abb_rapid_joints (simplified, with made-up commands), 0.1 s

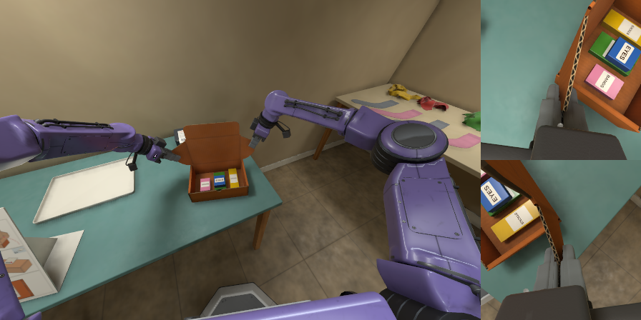R joints 111 28 62 70 -35 -74 -15, 645 -127 186, 16 31 -94, 92 -39 3, 6. L joints 134 21 10 85 34 -45 -78, 631 202 159, 30 -54 -79, -88 -47 -2, 6. Torso joints 681. Base. Camera 130 -10 638, 68 -8 -72, -12 -99 0
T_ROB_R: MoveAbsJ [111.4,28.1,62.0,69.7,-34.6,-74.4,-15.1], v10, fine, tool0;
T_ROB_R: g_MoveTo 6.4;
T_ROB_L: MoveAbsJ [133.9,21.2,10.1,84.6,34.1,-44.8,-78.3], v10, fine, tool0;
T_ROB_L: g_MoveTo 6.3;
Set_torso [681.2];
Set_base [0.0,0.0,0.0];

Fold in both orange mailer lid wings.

T_ROB_R: MoveAbsJ [122.3,27.8,51.0,85.8,-45.8,-58.5,17.6], v800, fine, tool0;
T_ROB_R: g_MoveTo 0.0;
T_ROB_L: MoveAbsJ [143.5,16.7,9.1,104.3,38.3,-13.8,-74.4], v800, fine, tool0;
T_ROB_L: g_MoveTo 0.2;
